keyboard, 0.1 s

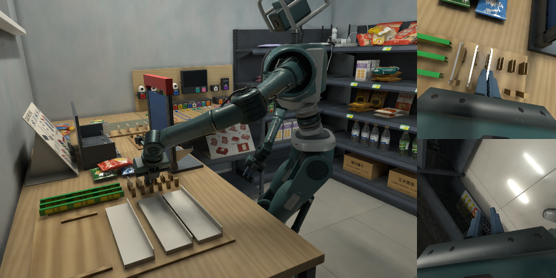R 200 717 1635, -47 84 27, 86 50 -5, 17. L -225 431 964, -25 82 51, 89 0 45, 2. Base. Camera 1274, -1 28 96, 100 4 0

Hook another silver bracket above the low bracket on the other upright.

L> d1 r19 w1 q1 x2
